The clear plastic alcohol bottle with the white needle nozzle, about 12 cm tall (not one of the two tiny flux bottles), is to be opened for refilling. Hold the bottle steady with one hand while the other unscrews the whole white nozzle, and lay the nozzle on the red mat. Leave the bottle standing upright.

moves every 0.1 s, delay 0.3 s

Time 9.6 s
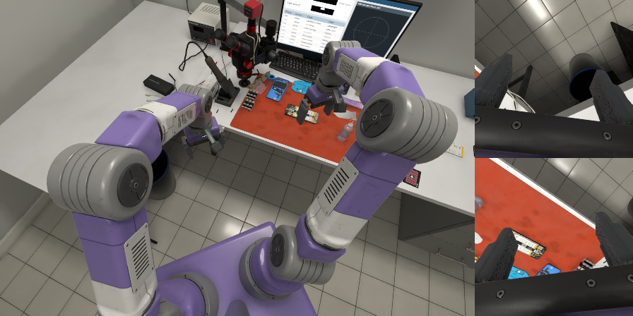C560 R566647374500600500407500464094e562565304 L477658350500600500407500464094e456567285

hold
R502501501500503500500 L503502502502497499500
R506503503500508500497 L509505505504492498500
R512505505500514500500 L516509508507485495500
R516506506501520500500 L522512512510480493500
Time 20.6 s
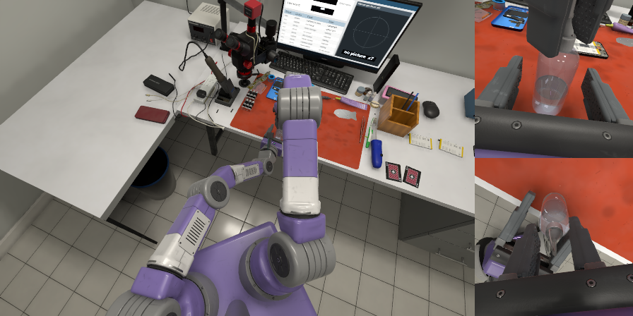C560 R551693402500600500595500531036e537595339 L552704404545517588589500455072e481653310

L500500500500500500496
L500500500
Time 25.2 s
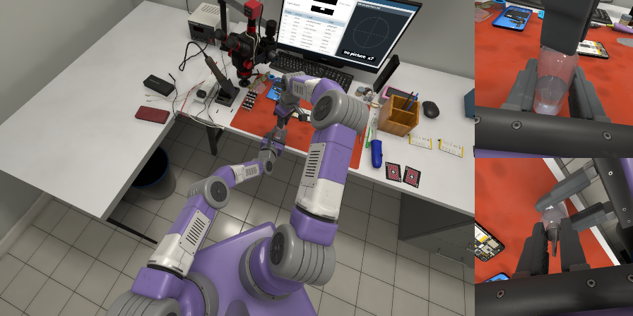C560 R551693402501600500431501428018e560598337 L552705404545517588589500455039e481653310

R499500500500445500500
R499500500500445500500
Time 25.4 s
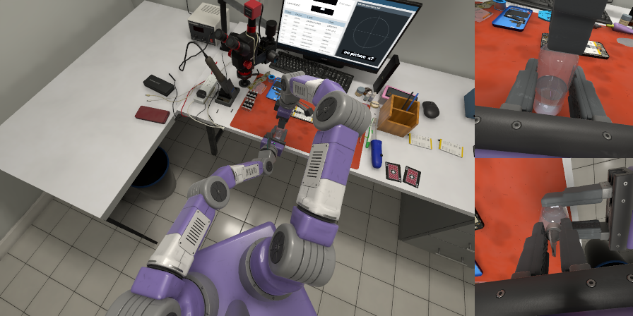C560 R551693402501600500466500406018e562599336 L552705404545517588589499455039e481653310

R499500500500445501500
R499500500500445501500e511509499
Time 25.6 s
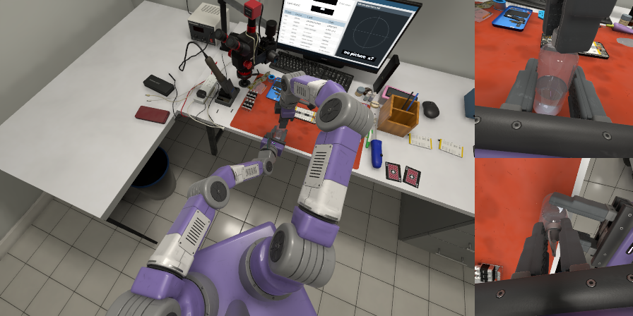C560 R551693402500600500508500400018e564601336 L552705404545517588589500455039e481653310

R499500499500446500500
R500500500500451500500
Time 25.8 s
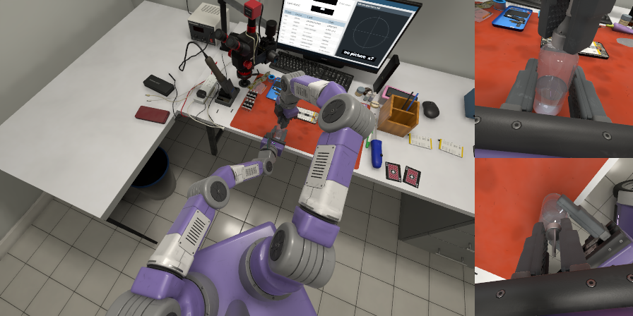C560 R551693402501600500547500412018e565602336 L552705404545517588589499455039e481653310

R499500500500462500514
R500500500500480500500
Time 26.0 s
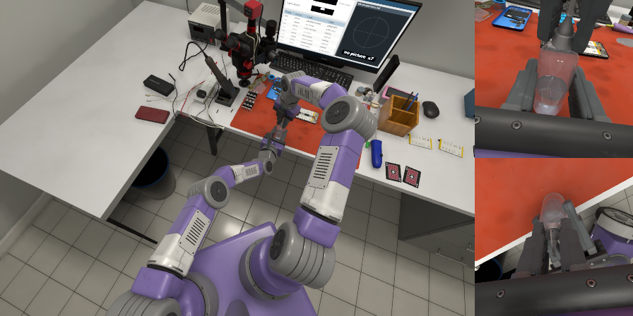C560 R551693402500600500579500438018e568603336 L552705404545517588589500455039e481653310

hold
hold
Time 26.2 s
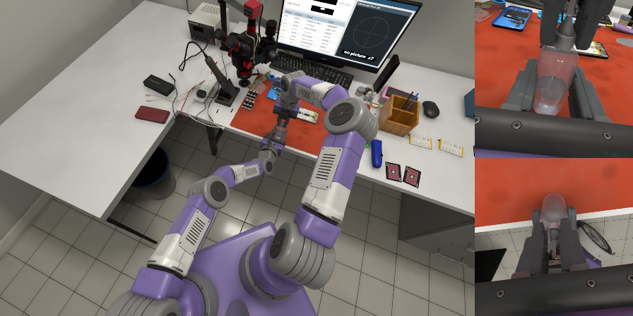C560 R551693402500600500596500472018e569605335 L552705404545517588589500455039e481653310

R500501500500500500500
hold
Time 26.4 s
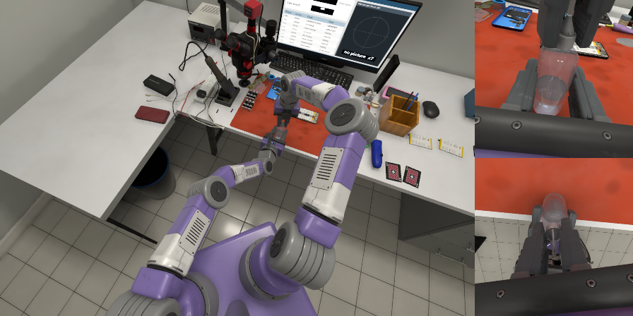C560 R551693402500600500599500489026e570605335 L552705404545517588589500455039e481653310

hold
hold
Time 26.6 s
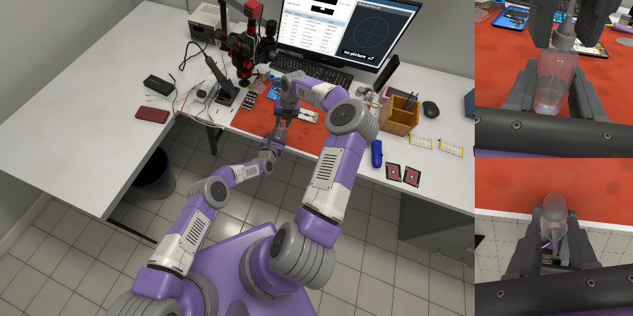C560 R551693402500600500599500489032e570605335 L552705404545517588589500454039e481653310

R500500500500523500500
R500500500500546500500
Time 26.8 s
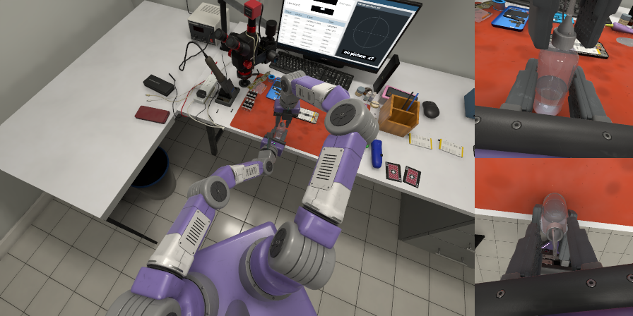C560 R551693402500600500599500490032e570605335 L552705404545517588589500455039e481653310

R500499500500555500500
R500499500500555500500
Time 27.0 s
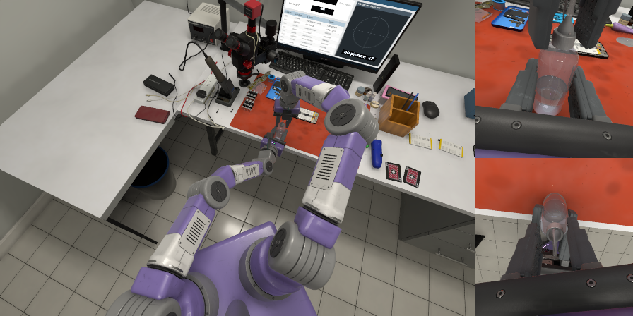C560 R551693402500600500599500489032e570605335 L552705404545517588589500455039e481653310

R500500500500555500500
R500500500500555500500e495496500
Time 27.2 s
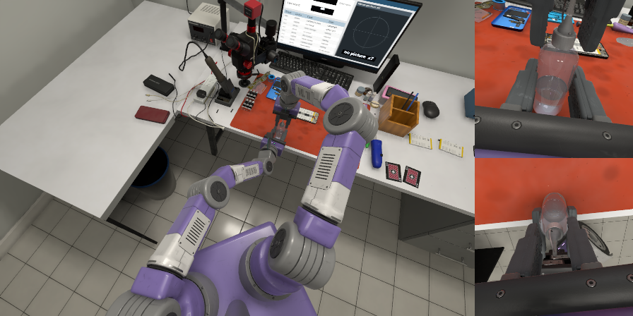C560 R551693402500600500590500457032e568604336 L552705404545517588589500455039e481653310

R500500500500555500500
R500500500500556500500
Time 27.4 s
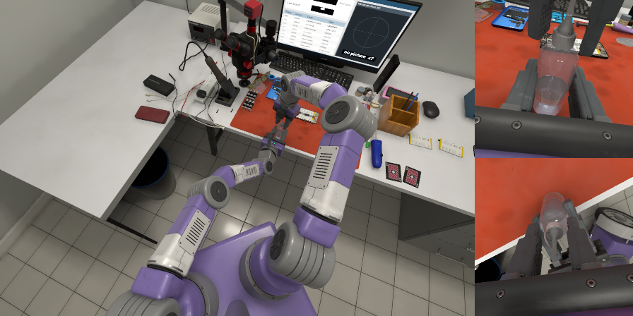C560 R551693402500600500565500424032e566602336 L552705404545517588589500455039e481653310

R500500500500555500500
R500500500500555500500
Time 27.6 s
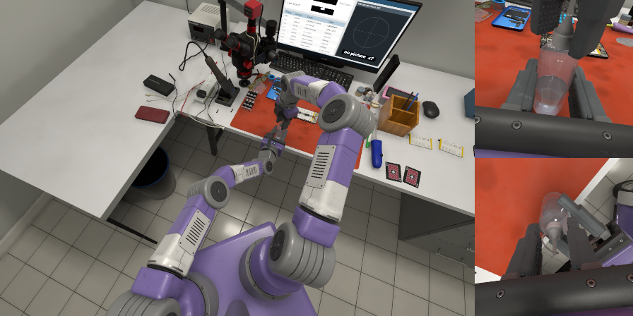C560 R551693402500600500529500404032e565601336 L552705404545517588589500455039e481653310

R500500500500555500500
R500500500500555500500
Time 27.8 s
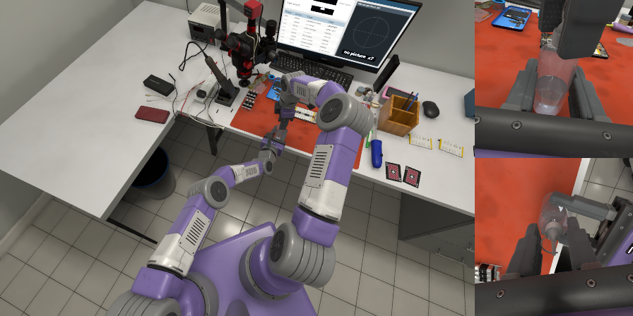C560 R550693402500600500487500401032e563600336 L552705404545517588589500455039e481653310

R500500500500555500500
R500500500500555500500
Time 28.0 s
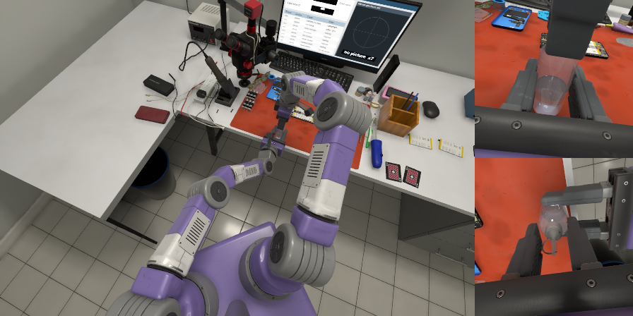C560 R551693402500600500448500414032e561599337 L552705404545517588589500455039e481653310

R500500500500555500500
R500500500500555500500
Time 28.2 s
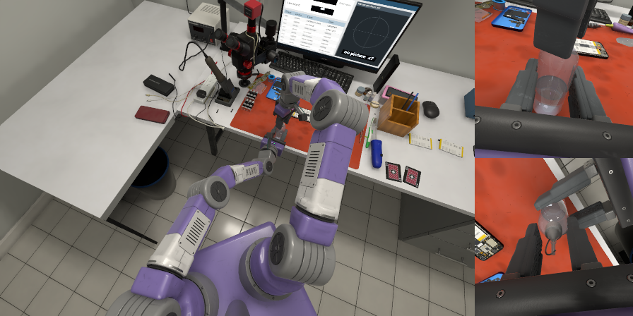C560 R551693402500600500418500443032e559598337 L552705404545517588589500455039e481653310

R500500500500555500500
R500500500500555500500
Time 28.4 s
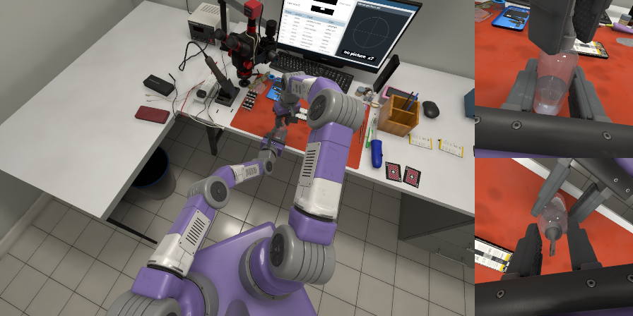C560 R551693402500600500402500481032e556597337 L552705404545517588589500455039e481653310

R500500500500555500500
R500500500500555500468e492498500
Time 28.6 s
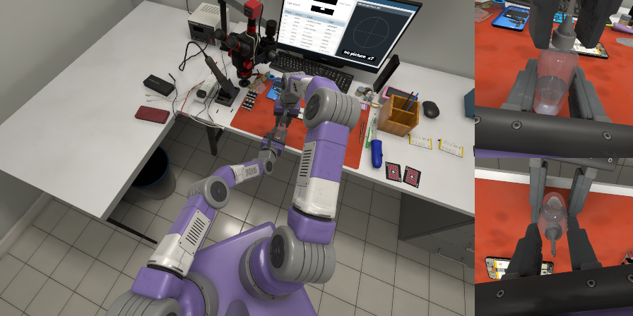C560 R551693402500600500402500522032e554596337 L552705404545517588589500455039e481653310

R500500500500555500500
R500500500500551500500
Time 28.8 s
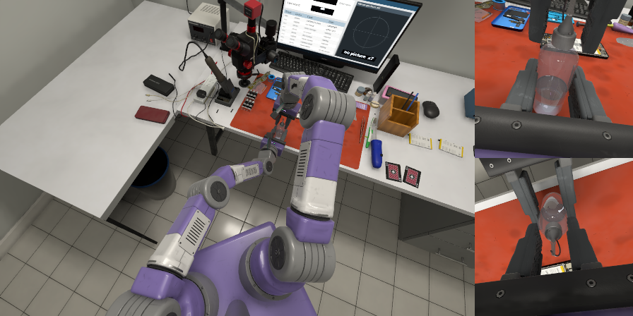C560 R551693402500600500420500560032e551596338 L552705404545517588589500455039e481653310

R499500500500532500500
R500500500500508500500
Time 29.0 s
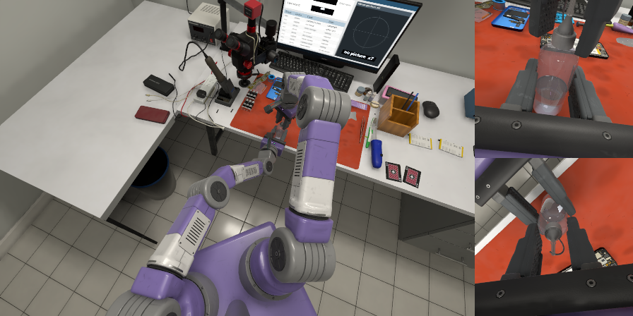C560 R551693402500600500451500587032e549595338 L552705404545517588589500455039e481653310

R500500500500479500500
R501500500500456500500
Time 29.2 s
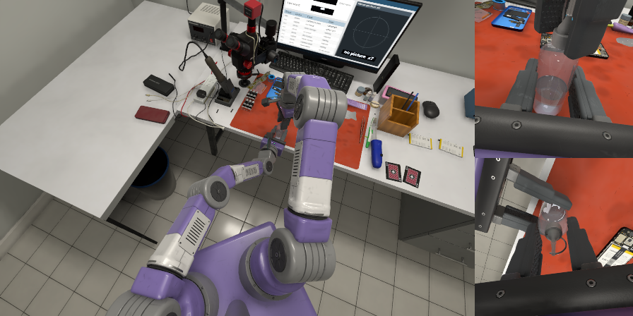C560 R551693402500600500488500599032e547595338 L552705404545517588589500455039e481653310

R500500500500446500500
R501500500500445500500
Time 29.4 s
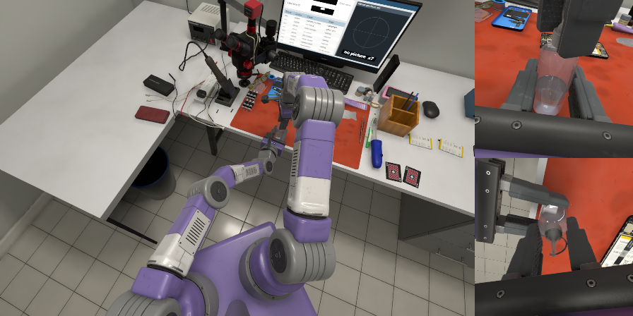C560 R551693402500600500496500600024e546595338 L552705404545517588589500455039e481653310

R500500500500445500500
R500500501500445500500
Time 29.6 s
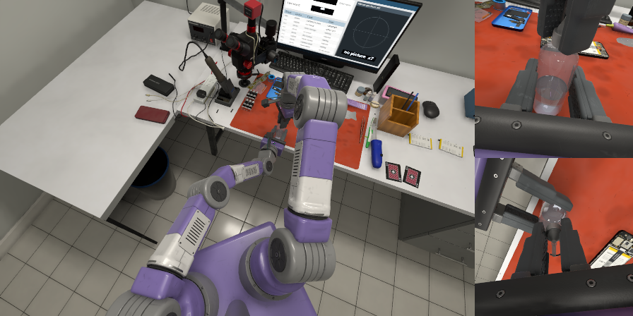C560 R551693402500600500465500594018e548595338 L552705404545517588589500455039e481653310

R500500501500445500500
R500500501501444501500
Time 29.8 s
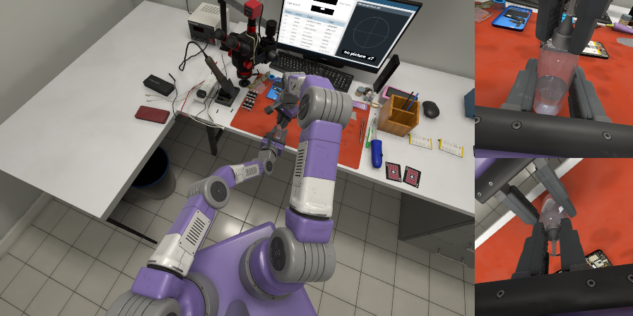C560 R551693402500600500430500572018e551595338 L552705404545517588589500455039e481653310

R500500501501444501500
R500500501500445500500
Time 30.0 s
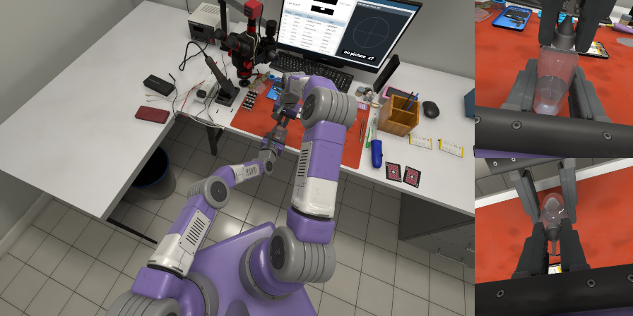C560 R551693402500600499407501537018e553596338 L552705404545517588589500455039e481653310

R499500501500445500500
R499500500501445500500
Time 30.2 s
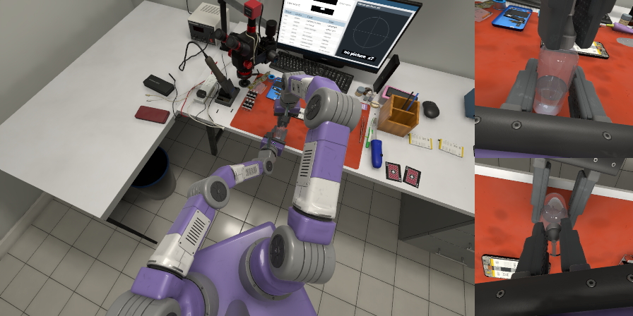C560 R551693402500600500400500496018e556597337 L552705404545517588589500455039e481653310

R499500500501445500500e513505498
R499500500500445500500
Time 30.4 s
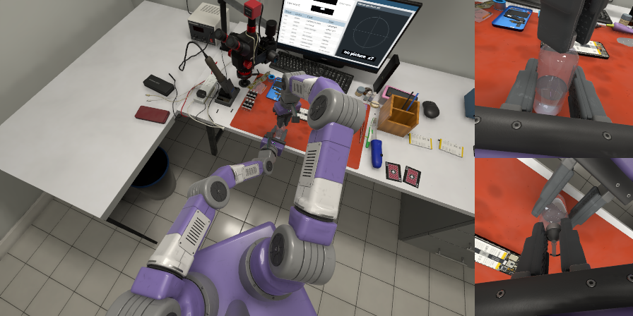C560 R551693402500600499410500456018e558598337 L552705404545517588589500455039e481653310

R499500501500445501500
R499500500500445501500
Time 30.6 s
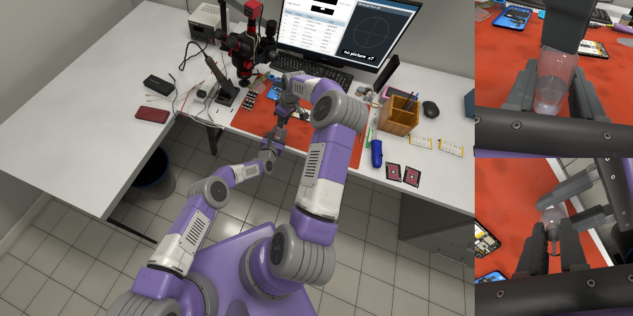C560 R551693402500600500436500424018e560598336 L552705404545517588589500455039e481653310

R499500500500445500500
R499500500500444500500
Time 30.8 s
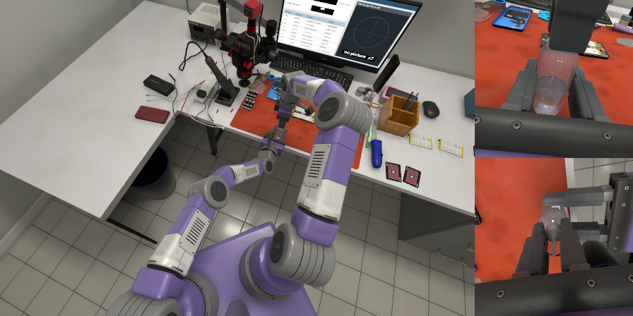C560 R551693402501600500472500404018e563600336 L552704404545517588589499455039e480653310

R499500500500444501500
R499500500500445501500
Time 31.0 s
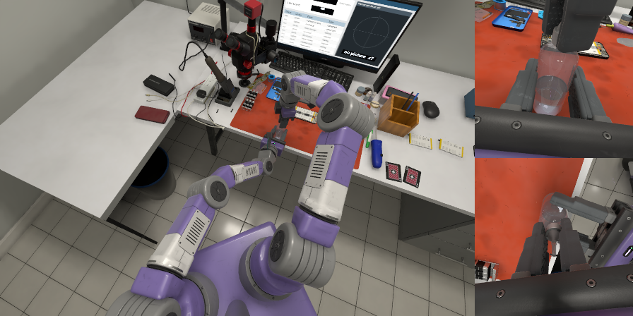C560 R551693402500600500513500401018e565601336 L552704404545517588589500455039e480653310

R500500500500445500500
R500500500500449500500
